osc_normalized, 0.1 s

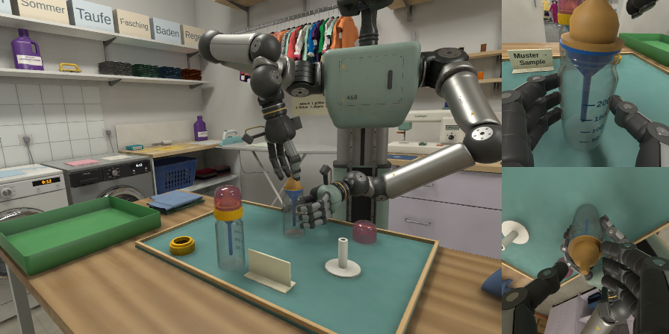R 490 -218 178, -7 24 -97, -88 -48 -6, 40, tips 0 -29 144, 23 26 146, 0 29 147, -23 26 146. L 486 -210 69, 72 -68 -17, -69 -73 0, 51, tips 0 35 144, 23 -33 146, 0 -34 146, -23 -34 146. Base. Camera 1219 -114 337, -94 -27 -19, -27 96 -5

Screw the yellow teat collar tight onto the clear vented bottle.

[0.046, -0.085, 0.029, -0.017, -0.008, 0.033, 0.03, 0.000, -0.020, 0.000, 0.000, 0.024, 0.000, 0.000, 0.020, 0.000, 0.000, 0.024, 0.000, 0.000, 0.000, 0.000, 0.000, 0.000, 0.000, 0.42, 0.000, 0.000, 0.000, 0.000, 0.000, 0.000, 0.000, 0.000, 0.000, 0.000, 0.000, 0.000, 0.000, 0.000, 0.000]
